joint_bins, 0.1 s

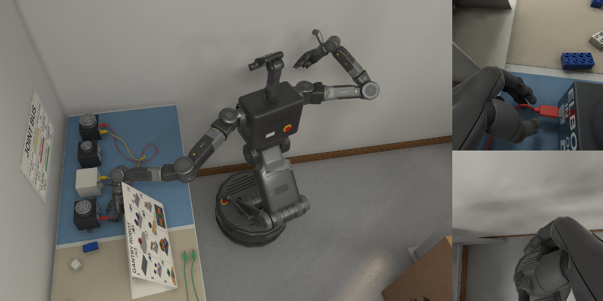R joints 92 118 -44 135 -41 84 -94, 195 -284 316, -3 84 -55, 73 -36 -58, 18, tips 15 24 125, 15 70 125, 7 44 74, -10 41 66, -21 39 59. L joints 107 121 -107 61 -133 81 -31, -75 889 36, 10 56 -82, 97 13 20, 20, tips 15 -29 124, 24 -64 126, 6 -64 125, -10 -40 65, -22 -39 59. Torso joints 278. Base. Camera -1042 827 1652, 53 -30 -79, -46 -89 3

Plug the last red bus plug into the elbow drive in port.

128 128 128 128 128 128 128 49 128 128 128 128 128 128 128 128 128 128 128 128 128 128 128 128 128 128 128 128 128 128 53 128 128 128 128 128 128 128 128 128 128 128 128 128 128 128 128 128 128 128
